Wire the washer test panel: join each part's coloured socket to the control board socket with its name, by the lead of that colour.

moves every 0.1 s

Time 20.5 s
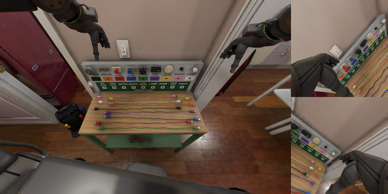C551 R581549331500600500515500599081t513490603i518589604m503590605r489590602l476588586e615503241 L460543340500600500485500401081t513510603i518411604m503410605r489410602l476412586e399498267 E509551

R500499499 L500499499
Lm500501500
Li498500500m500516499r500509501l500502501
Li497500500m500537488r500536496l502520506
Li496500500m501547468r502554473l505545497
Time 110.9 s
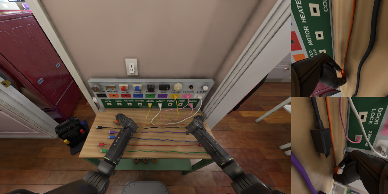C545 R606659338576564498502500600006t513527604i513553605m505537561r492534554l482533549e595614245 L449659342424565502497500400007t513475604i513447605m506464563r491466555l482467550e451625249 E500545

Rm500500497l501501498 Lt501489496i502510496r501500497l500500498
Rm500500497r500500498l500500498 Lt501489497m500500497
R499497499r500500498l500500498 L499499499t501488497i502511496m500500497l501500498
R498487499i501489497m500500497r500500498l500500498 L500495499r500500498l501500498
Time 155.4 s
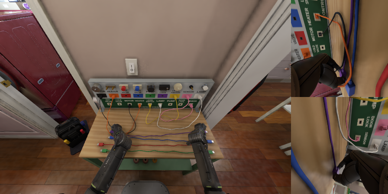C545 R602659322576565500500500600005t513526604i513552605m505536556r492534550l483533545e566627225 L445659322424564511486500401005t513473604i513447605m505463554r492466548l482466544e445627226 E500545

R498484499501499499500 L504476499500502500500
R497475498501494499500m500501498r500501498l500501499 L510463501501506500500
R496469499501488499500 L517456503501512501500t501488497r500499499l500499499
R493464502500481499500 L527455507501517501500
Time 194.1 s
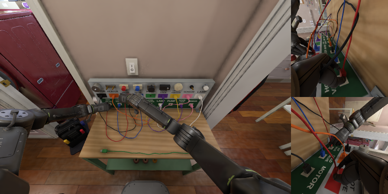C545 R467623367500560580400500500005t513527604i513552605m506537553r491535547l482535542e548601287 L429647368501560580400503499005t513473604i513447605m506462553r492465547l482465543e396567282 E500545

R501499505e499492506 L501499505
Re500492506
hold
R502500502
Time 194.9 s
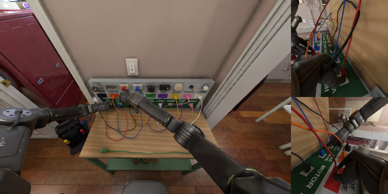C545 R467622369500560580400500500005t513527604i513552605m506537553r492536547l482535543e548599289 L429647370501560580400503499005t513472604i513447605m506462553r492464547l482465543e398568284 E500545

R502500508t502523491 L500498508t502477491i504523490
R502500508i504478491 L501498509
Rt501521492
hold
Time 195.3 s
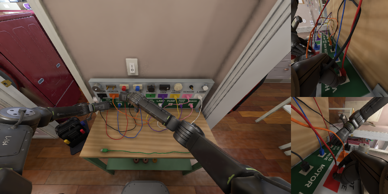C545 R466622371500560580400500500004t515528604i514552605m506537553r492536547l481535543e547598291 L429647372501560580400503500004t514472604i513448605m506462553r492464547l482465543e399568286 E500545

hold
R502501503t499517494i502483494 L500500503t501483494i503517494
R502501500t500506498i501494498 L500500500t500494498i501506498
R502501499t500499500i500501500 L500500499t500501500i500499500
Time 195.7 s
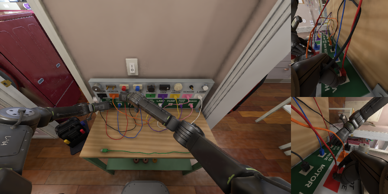C545 R467622370500560580400500500005t515527604i513553605m506537553r492536547l481535543e547598291 L429647371501560580400503500005t514473604i513447605m506462553r492464547l482465543e399568285 E500545

R502501498 L500500498t500501500i500499500
R502501494499501500500t500498500i500501500 L501500492498501501500t500502500i500499500
R501501488497501500500t500498500i500501500 L501500486497501502500t500502500i500498500
R501500483496501500500 L502500480496501502500t500502500
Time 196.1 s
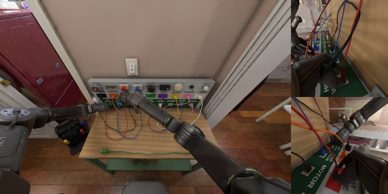C545 R467623367500562579400500500009t515525604i513555605m506537553r492536547l481535543e548599288 L429647368501562579400501500009t514475604i513444605m506462553r492464547l482465543e397567282 E500545

R500499482496501500500 L502499479496501502500
R500499486 L502499485t500502500i500501500m500501503r500501502l500501502
R500499492498500500500t500498500m500499503r500499502l500499502 L501499492i500501500m500501506r500501503l500501504
Rt499498500m500500505r500499503 L501500497t499502500i499500500m500502506r500503504
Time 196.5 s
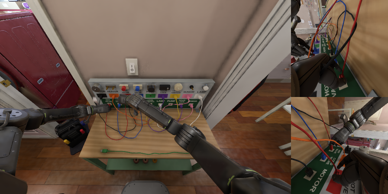C545 R466623363501564577400500501010t515524604i513555605m506537554r492536548l481535544e549601287 L429647364501564577400500501010t513477604i513444605m506464557r492465549l482466545e395565281 E500545

Ri500501500m500500506r500498506l501498504 Li500499500m500502504r500501505
Rt498499500m499500505l500499503 Lm500501503l501501503
R501499499m499500504r500500503l500500503
Rt499504500i500496500m500500504r500500503l500499503 Lt500495500i500504500m500498503r500500503l500500503
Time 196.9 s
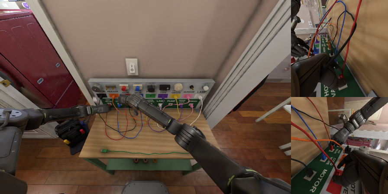C545 R466623363501565576400500501011t513523604i513556605m505537560r492534553l481534548e549601287 L429647364501564577400500501011t513478604i513443605m506465560r492466554l482467549e394565281 E500545

R501500500 L501498500r500500502l500500502
Rr500499502l501499502 Li500505500e501503500
R501500501t500503500i500496500 L501499501500501500500t500496500i501505500
Rt500503500i500496500 L501499500t500497500i501505500
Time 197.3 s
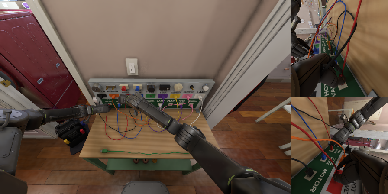C545 R466623364501565576400500501004t513527604i513551605m506537563r492534555l482532550e549601287 L429648364501564577400500501003t513472604i513449605m506463562r492466556l482467550e394565280 E500545

R501499501i500496500 L501499501t500497500i501505500
Rt500503500i500495500 L501498501t500496500i500505500
R501498502t500503500i501495500 L501498502i500505500
R501498503t500503500i501495500 L501498504t500496500i500503500
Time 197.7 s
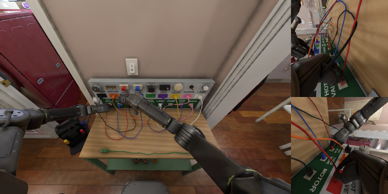C545 R466623365501565576400500501000t513530604i514547606m506537563r492534555l482532550e548600288 L429647365501564577400500502000t513469605i513453606m506463562r492466556l482467550e395565281 E500545

R501498506i500499500 L501498506t500493498i501508497
R502499508t501510496i502489495m500500499r500500499l500501499 L501499509t501481492i504521491m500500498r500500498l500500498
R502500511t502523490i505476488m500500497r500500497l500500498 L501499512t503470485i507531483m500500497l501500498
R502501514t503531484i507468481l501500498 L501501514t503468483i507533480r500500497
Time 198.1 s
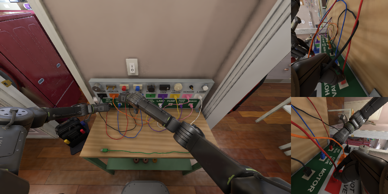C545 R466623367500565576400500500000t515530604i514546606m506537561r492534554l482533549e548599291 L429647368502564577400500502000t514469605i514454606m506463560r492466554l482467549e397566285 E500545

R503502516i506468481m500500497l501500498 L500501516m500500497l501500498
R503502517m500500497r500500498l501500498e498490507 L500501515i507533480m500500497r500500498
Rt502532483r500500498e500492506 L500501513r500500498l500500498
Rm500500497r500500498l500500498 Lm500500497r500500498l500500498
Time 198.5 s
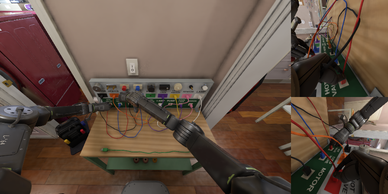C545 R466623370500565576400500500000t515530605i515544606m506537558r492533551l483533547e547597293 L429647370502564577400500502000t515468605i514454606m506463557r492466552l483467546e399566288 E500545

hold
Ri506469480m500500497r500500498l500500498 Lm500500498r500500498l500500498
Lm500500498r500500498
R504503512i505469481m500500498 L500502512m500500498
R504503506t500523489i503479488m500500501r500501500l500500501 L500502506t500477489i504523488m500500501r500500501l500500501
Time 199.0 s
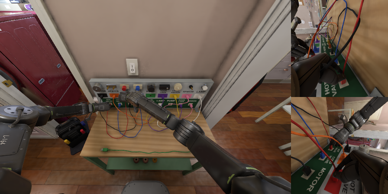C545 R466623370500565576400500500000t516530604i515544606m506537554r492533549l482533545e547597294 L429647370502564576400500502000t515468605i514454606m506463554r492466549l482467544e399566288 E500545

R504502498t498505497i500498497m500500505r500500502 L500501499t498496497i500503497m500500505
R503499488501501500500t497491500i498512500r500501504l500500504 L500498494500499500500t497510500i498489499m499499506r500500505l500500504
R503495476t497488500i498514499m500500505 L501493490500498500500t498513500i499486499m500500505
R506489460501504500500t498487501i498514500m500500504r500500503 L501486482500495500500t498514501i499485500m500500502
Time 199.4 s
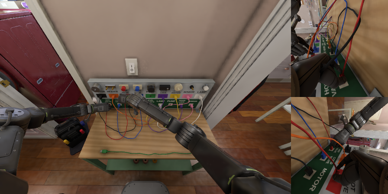C545 R467622362501565576400500501011t513523604i513556605m506537560r492534553l482533548e550599288 L429646365501565576400500501011t513477604i513444605m505463560r492467554l482467548e395565281 E500545

R512485448501509500500t499494501i499507500m500500502 L502479475501491500500t498510500i499492500m500500502r500500502l500500501
R525488444500514500500i500501500m499500502r500500502l500500501 L503475470501487500500t499502500i499499500l500500502
R538494449500518500500l500500501 L505476470500484499500t500499500i500502500
R547500458500519500500 L505479471499483499500m500500501
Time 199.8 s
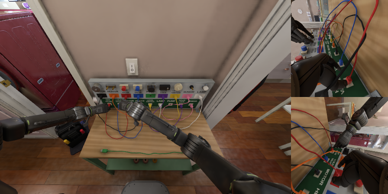C545 R475619346512564576401500516016t512519605i513560605m505537562r492534555l482533549e556609280 L430639357489564576401501485017t512482604i513440605m505463561r492467555l482467550e386564270 E500545

R550503465500518500500 L505481473499483500500t500498500
R551504468500518500500 L503482472500483501500t500499500m500501501e489535451
R555506468500519500500 L501483471501482501500e494530457
R558507467500520500500 L502485468502480501500e497524463
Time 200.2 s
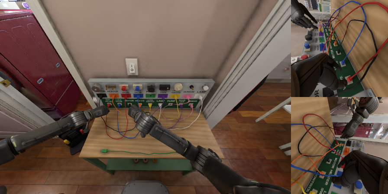C545 R492620335527564572406499535016t512519605i513559605m505537562r492534555l482533550e565616269 L430634347475565571406500467016t512480605i513441605m505464562r492467555l482467550e381575253 E500545

R562508468500521499500 L505487467502479500500e500521468
R563508469500521499500e520517449 L507490466501479500500
R563509470500521499500e510520436 L508493465501479500500
R563510470500522499500e500521425 L509496464501480500500
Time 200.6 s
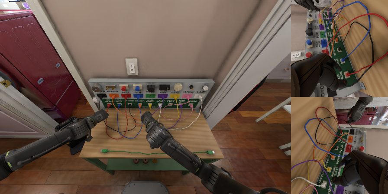C545 R512623325542565564417499556016t512519605i513559605m505537562r492534555l482533550e573622253 L432631335458565564416500445015t512480605i513441605m505464562r492467555l482467550e381582244 E500545

R563510470500522499500e494517422 L509498464501480500500
R564511471500522499500e489511421 L510499464501480500500
R565511472500521499500e486505423 L511501465500479501500
R566512472500521499500e488498429 L511502465500479501500
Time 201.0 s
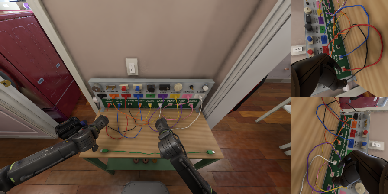C545 R533627316555565552432499573016t512519605i513559605m505537562r492534555l482533550e571626228 L434631324445564553431500428015t512480605i513441605m505464562r492467555l482467550e383588240 E500545

R566512473500521498500e491493437 L511504465500479501500
R566513473500522498500e498490447 L511505465500480500500
R565513474500522499500e505488456 L513506466500481500500e537547472
R565513474500521499500e510487462 L513508466500481500500e558561449
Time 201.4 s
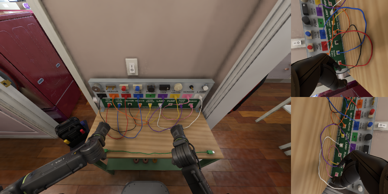C545 R555631307566565537452499587016t512519605i513559605m505537562r492534555l482533550e570623209 L438633312435565540449501414015t512480605i513441605m505464562r492467555l482467550e390599235 E500545

R565512475500521499500e511486467 L511510466499479501500e576564434
R566513475500521499500 L509512465499478501500e582552433
R566514476500521499500 L509514466499479501500e580536442
R565516477500521499500 L509517468499479501500e572524452
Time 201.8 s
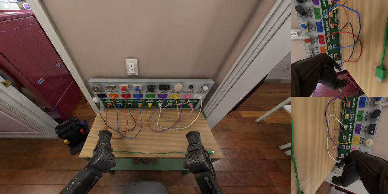C545 R576635299573565521473499596016t512519605i513559605m505537562r492534555l482533550e574618199 L440637301427565522471501404015t512480605i513441605m505464562r492467555l482467550e414617215 E500545

R565518477500521499500 L509520471500480501500e565515461
R560521479500520499500 L508522477500481501500e558509471
R551524482500518499500 L506524485500483501500e553506480
R537526487499515500500 L504523492500486501500e545504488
